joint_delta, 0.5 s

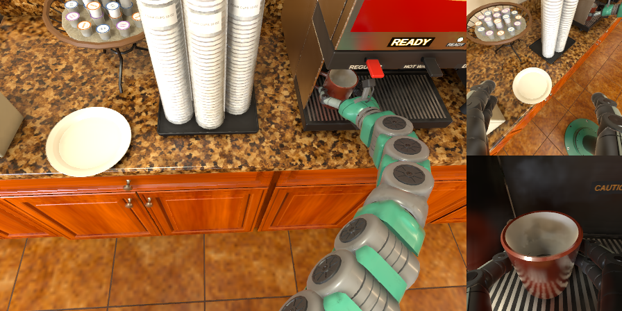R joints -28 21 24 7 51 16 5, 987 -110 115, 75 55 -36, 59 -81 0, 70, tips 0 -44 146, 12 43 146, -12 42 146. L joints 34 -3 18 21 1 27 33, 417 446 376, 65 -23 -72, -35 -94 -1, 126, tips 0 75 145, 12 -74 147, -12 -74 147. Camera 345 -68 731, 46 18 -87, 42 -91 4

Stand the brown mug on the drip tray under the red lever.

R495500503501504499494507t500496500i500504500m500504500
